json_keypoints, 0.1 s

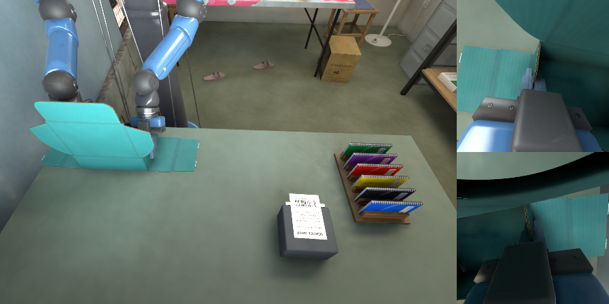R 475 -70 859, 34 2 -94, 5 -100 0, 7. L 463 138 863, 60 2 -80, 4 -100 0, 7. Base. Camera 880 422 1455, -60 -4 -80, -8 100 1
{"right": {"points": [434.7, -72.5, 971.9, 474.3, -56.6, 858.9, 475.7, -83.4, 858.8]}, "left": {"points": [390.7, 135.0, 958.4, 463.3, 124.4, 862.6, 462.3, 151.4, 862.6]}, "base": [0.0, 0.0, 0.000]}

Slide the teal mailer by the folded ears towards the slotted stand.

{"right": {"points": [434.7, -72.6, 970.6, 474.1, -52.6, 857.7, 475.9, -87.5, 857.5]}, "left": {"points": [390.2, 135.2, 954.7, 463.0, 125.0, 858.9, 461.9, 152.0, 859.0]}, "base": [-0.1, 0.0, 0.000]}
